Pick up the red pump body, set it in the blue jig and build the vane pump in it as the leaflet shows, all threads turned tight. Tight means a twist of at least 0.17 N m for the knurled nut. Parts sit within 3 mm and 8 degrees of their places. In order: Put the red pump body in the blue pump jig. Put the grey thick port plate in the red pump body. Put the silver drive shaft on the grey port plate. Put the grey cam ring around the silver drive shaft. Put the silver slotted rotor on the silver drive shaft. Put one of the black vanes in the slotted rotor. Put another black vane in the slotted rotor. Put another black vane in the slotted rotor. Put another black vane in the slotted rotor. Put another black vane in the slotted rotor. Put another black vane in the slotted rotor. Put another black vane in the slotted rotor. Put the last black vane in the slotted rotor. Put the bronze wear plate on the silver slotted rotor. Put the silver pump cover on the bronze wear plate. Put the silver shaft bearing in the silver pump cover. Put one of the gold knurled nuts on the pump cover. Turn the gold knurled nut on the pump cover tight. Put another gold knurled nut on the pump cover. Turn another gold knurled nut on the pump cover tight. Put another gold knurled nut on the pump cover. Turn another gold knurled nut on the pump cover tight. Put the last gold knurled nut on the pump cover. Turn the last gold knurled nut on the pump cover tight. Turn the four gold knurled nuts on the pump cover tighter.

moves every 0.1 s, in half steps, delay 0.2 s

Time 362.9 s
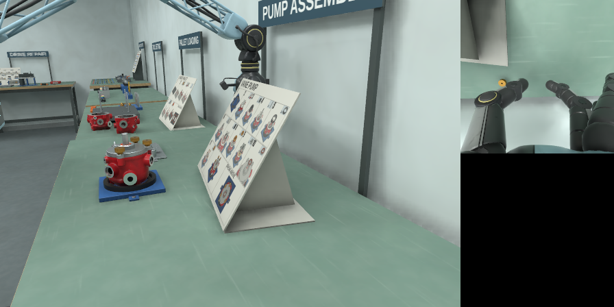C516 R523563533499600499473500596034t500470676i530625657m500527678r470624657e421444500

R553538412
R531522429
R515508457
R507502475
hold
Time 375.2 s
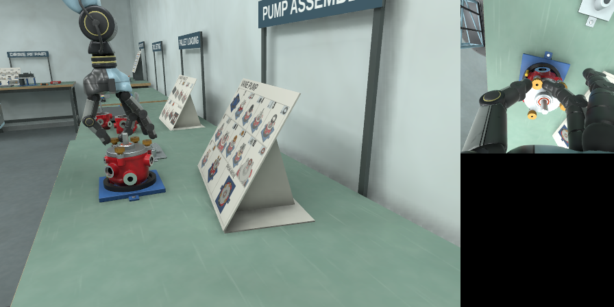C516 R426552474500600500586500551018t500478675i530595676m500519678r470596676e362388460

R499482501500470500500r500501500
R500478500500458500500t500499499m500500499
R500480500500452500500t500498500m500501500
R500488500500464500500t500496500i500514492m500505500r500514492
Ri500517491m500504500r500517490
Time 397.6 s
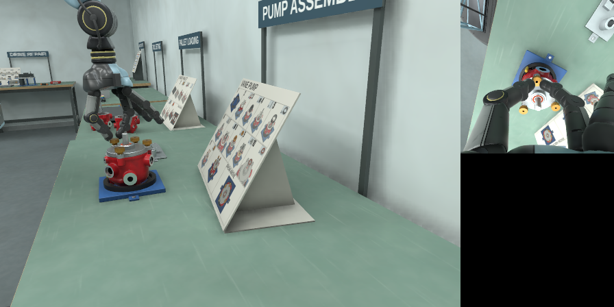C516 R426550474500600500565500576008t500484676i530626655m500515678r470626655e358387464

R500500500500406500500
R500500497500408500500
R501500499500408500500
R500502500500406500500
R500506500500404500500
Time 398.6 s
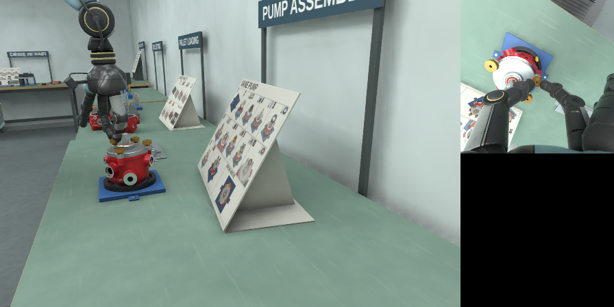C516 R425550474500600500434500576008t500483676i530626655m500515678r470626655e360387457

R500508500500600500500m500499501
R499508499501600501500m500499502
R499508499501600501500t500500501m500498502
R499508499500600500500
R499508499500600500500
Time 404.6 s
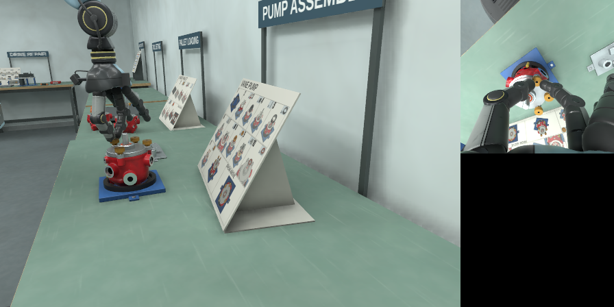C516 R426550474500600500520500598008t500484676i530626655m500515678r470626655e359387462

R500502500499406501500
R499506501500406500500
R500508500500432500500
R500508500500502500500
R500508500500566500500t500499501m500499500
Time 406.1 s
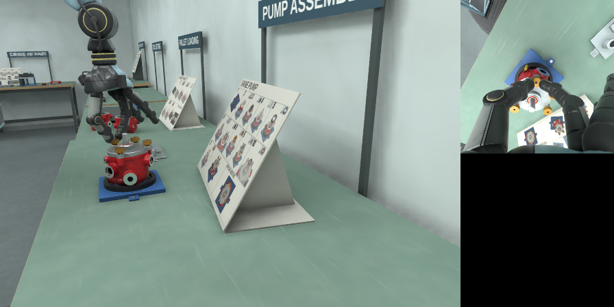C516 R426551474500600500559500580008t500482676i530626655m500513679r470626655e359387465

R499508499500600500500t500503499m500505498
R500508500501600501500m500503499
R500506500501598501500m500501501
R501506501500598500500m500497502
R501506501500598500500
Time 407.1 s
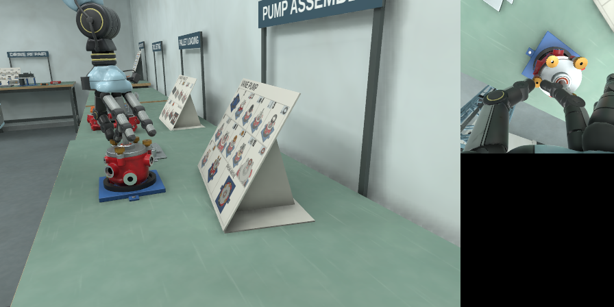C516 R426551474500600500571500430009t500483676i530626655m500516679r470626655e358388475

R499508501500604500500t500500501m500492497
R499508501500604500500
R499506501501604499500
R500508503501604499500t500505497m500501500
R500508503501606501500t500508495m500502501
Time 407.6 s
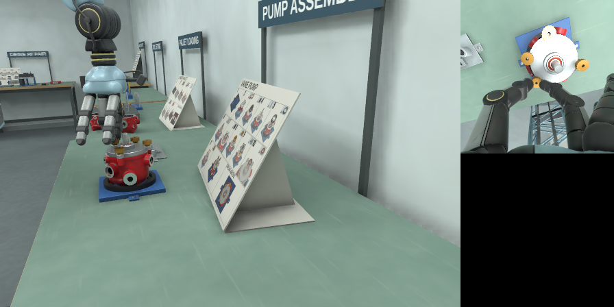C516 R426551473500600500491500400010t500480678i530626655m500514678r470626655e357389481

R497508505501606501500t500510493m500503501
R496508504501606501500t500510493m500502502
R497506503500604500500t500507496m500500502
R499506501500574500500t500502501m500496501
R500504500500536500500
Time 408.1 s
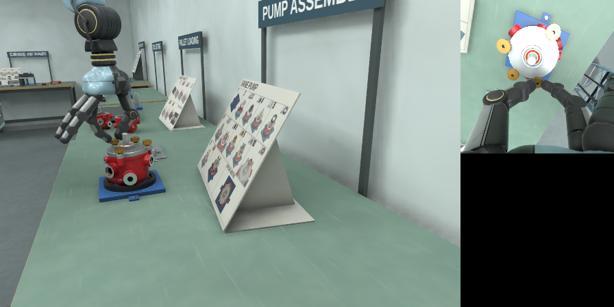C516 R425551474500600500416500446007t500488672i530626655m500518678r470626655e357390490

hold
hold
hold
R499494499
R499482499
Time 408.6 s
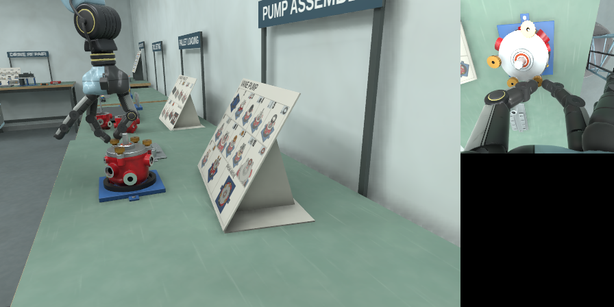C516 R425551474500600500403500476006t500489673i530626655m500519681r470626655e356391494

R501470499t500493503m500496497
R501468499
R500478500t500494502
Rt500498501
hold
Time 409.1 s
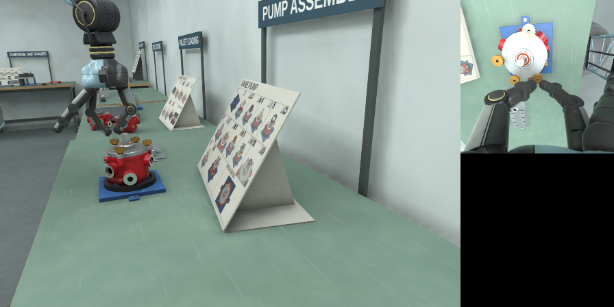C516 R425546474500600500403500477005t500485675i530626655m500514678r470626655e352390492

hold
hold
R500504500501464499500t500498500i500499501m500503500r500499502
R501506499503426500500t500495500m500506500
R500508497503408500500t500491500m500509500
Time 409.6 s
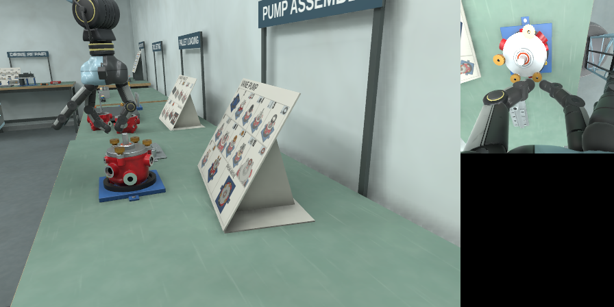C516 R425545474500600500403500477008t500483676i530626655m500514678r470626655e351389491

R500506497503408500500t500490500i500499501m500510500
R499506501503410497500
R500504500504412496500
R499506499504412496500
R499506499503412497500
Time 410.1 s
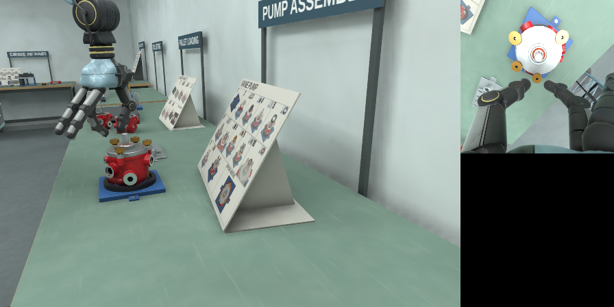C516 R425547474499600503443502418027t500474676i530625657m500525678r470625657e353388483

R499508499503418497500
R501518499503440497500
R501528499501466499500
R500528500501486499500
R499520501
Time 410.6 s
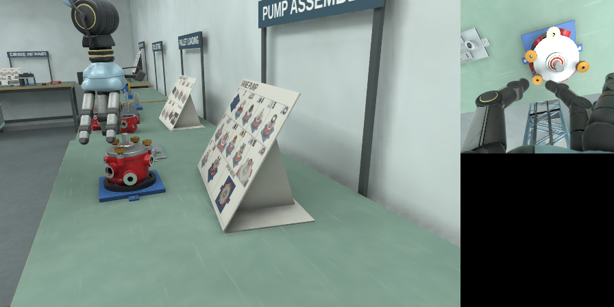C516 R425549473499600506511506401031t500472676i530625657m500526678r470625657e356388477

R499510499
hold
hold
Rm500501501
hold
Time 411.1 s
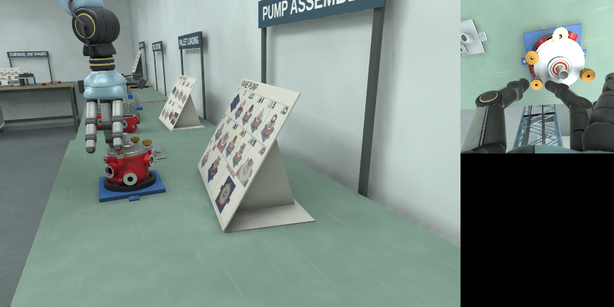C516 R425553473499600506517506402030t500472676i530625657m500525677r470625657e361389478

Rm500501502
hold
Rm500502502
Rm500501501
Rt500504500m500497500
R500504503501498501500t500505500m500495500
Rt500505500
R499502501500500500500t500505500m500496500
R500502500500502500500t500501500m500496501
Rt500506498i500498501m500492498r500499501
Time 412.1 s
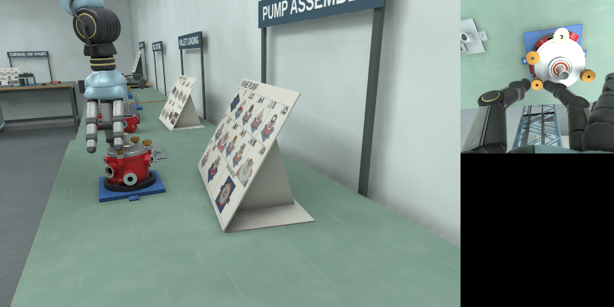C516 R425553474499600506518506402022t500476676i530625657m500521678r470625657e361389479

Rt500515494i500494505m500478491r500496503
Rt500525489i500493506m500466482r500492507
Rt500526488i500492506m500464480
Ri500492506m500464481r500492506
Rt500525489i500492506r500492506
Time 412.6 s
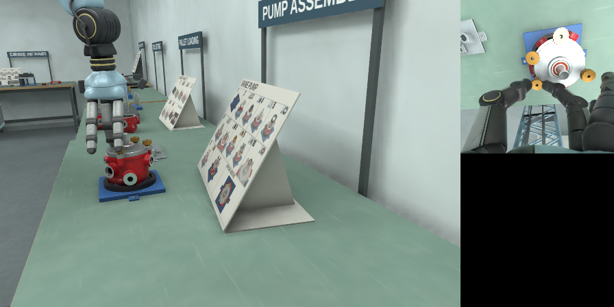C516 R425553474499600506517506402017t500478675i530619661m500519677r470620661e361389479

Ri500492505m500464481r500492506
Ri500492505r500492505
hold
Ri500492505r500497502
R500500500500506500500r500495503
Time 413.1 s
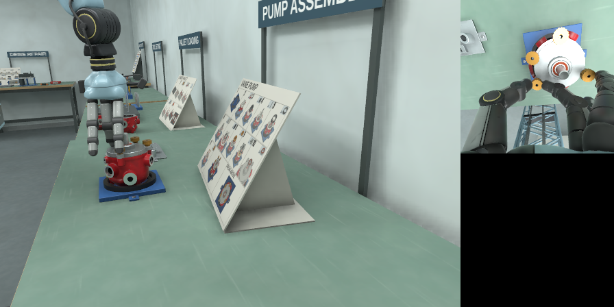C516 R425553474499600506516506402017t500478675i530612666m500518677r470608670e361389479

R499500501500534500500
R497500500501554501500i500492505r500497502
R497500500501542501500i500492505r500498501
R500500500500518500500i500492505
Ri500491504r500500499
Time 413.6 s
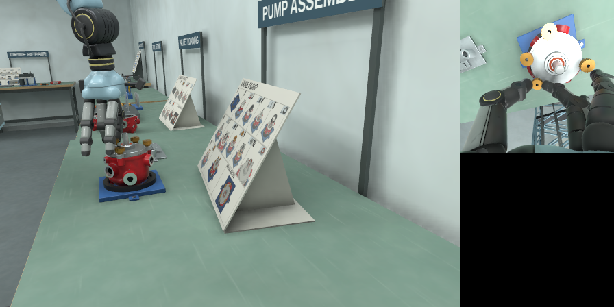C516 R425553474500600506492506401016t500479675i530605671m500518677r470603673e360389480

Ri500493503r500499500
Rr500498501
Ri500498501r500495502
hold
hold
R500502500500532500500r500497501
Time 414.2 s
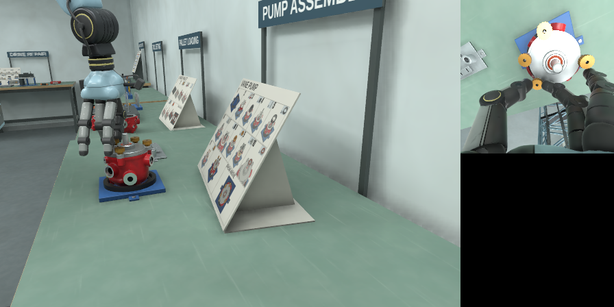C516 R425553474501600506489506401016t500479675i530595676m500518677r470600674e360389481

R500502500501558499500
R500500500501548499500
R500500500500520500500
hold
hold
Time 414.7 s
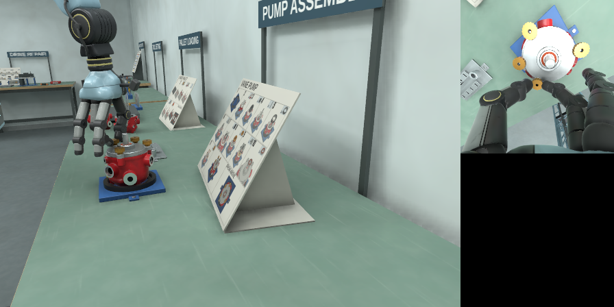C516 R425553474503600506464507407016t500479675i530594676m500518677r470595676e359389482

hold
R500502500500532500500
R499502501501558501500e494504527
R499502501500548500500
R500502500500522500500
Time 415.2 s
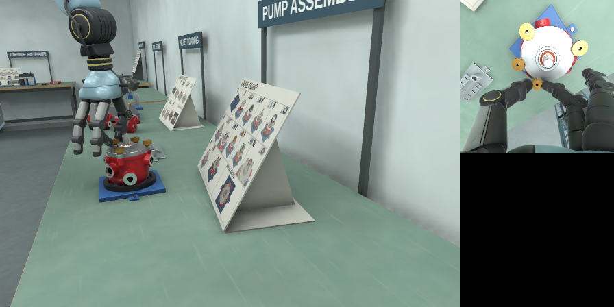C516 R425553474503600506456506410016t500479675i530594676m500518677r470595676e358389483

hold
hold
hold
R500502500500532500500
R500502500500558500500
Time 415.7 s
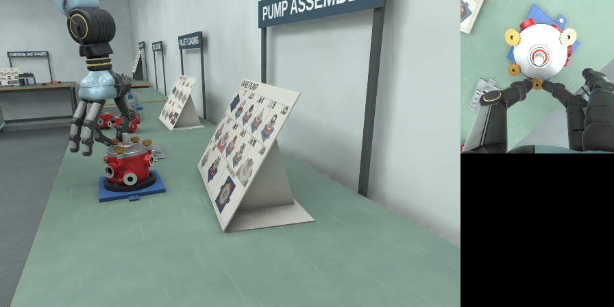C516 R425553474504600505438506422016t500479675i530594676m500518677r470595676e358390486

R499502501500550500500
hold
hold
hold
hold
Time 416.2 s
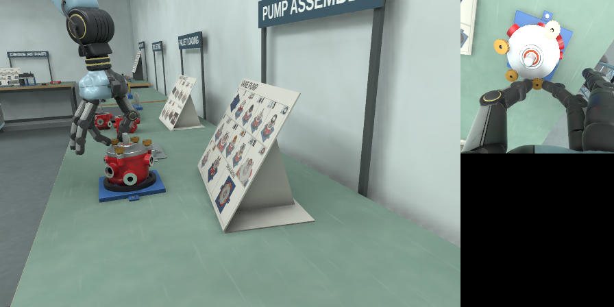C516 R425553474505600504419507441016t500479675i530594676m500518677r470594676e356390489

R500502500501526501500
R500502500501544501500
R499502501500538500500
hold
hold
R500502500
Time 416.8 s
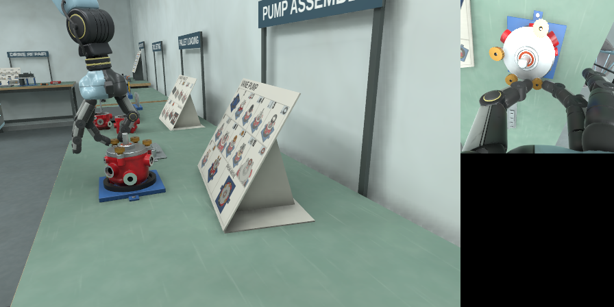C516 R425553474506600503409506458016t500479675i530594676m500519677r470594676e356391492

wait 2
R500502500500496500500t500512495m500480492
R500502500500492500500t500499500m500499500
Rm500501500
R500502500501498501500
Rt500500499
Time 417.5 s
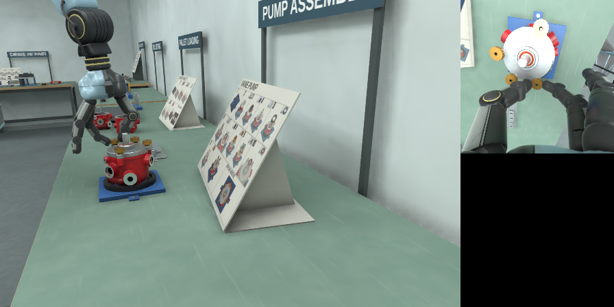C516 R425553474506600503411507456019t500478675i530594676m500520677r470594676e356391491

Rt500499500m500500499
Rt500496500m500503500
Rt500496500
Rm500503500
Rt500498500i500511494m500502500r500511494
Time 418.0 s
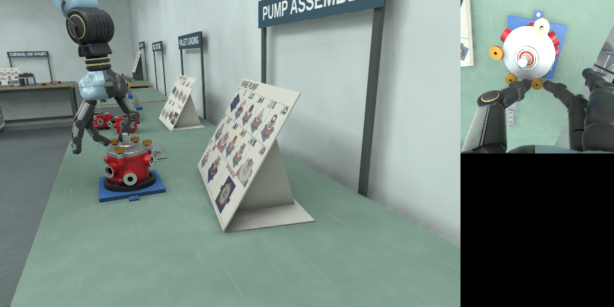C516 R425553474506600503411507455024t500475675i530594676m500522677r470594676e356391491

R500496500i500517491r500520489
R501478499500498500500t500499501i500517491m500501501r500520489
R502458496497490500500i500516490m500501501r500515490
R503460489496458501500i500514489m500501501r500512491
R508474482494426500500i500511491r500509493
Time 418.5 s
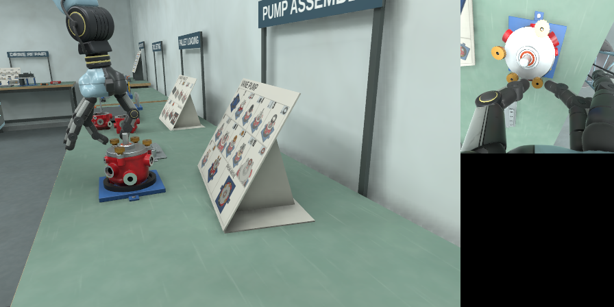C516 R425551474506600503411507454029t500472675i530611668m500525678r470613666e355390491

R514488477493408501500i500507494r500507495
R514492480493404501500i500504497
R509496484493404501500r500501499
R511498482493404501500
R511496479496404501500
